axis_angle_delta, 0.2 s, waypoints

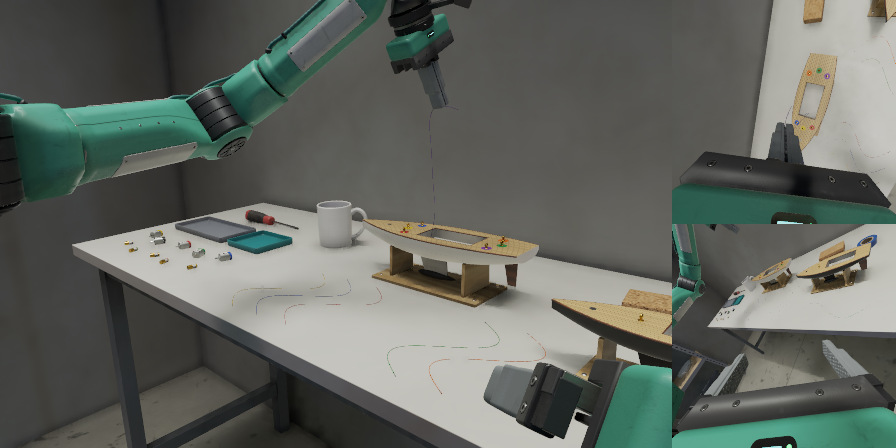R 608 -66 975, -2 90 -43, 89 -18 -42, 110. L 637 606 1127, 35 22 -91, -63 -67 -40, 1. Camera 477 -300 1153, -2 97 -25, 100 1 -4

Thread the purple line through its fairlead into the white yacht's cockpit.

right position: 0.0 0.0 0.0; rotation: 0.76 -0.64 -0.08 0.1
left position: 1.8 -1.4 -2.7; rotation: -0.95 0.29 -0.04 1.1; gripper: 0.5
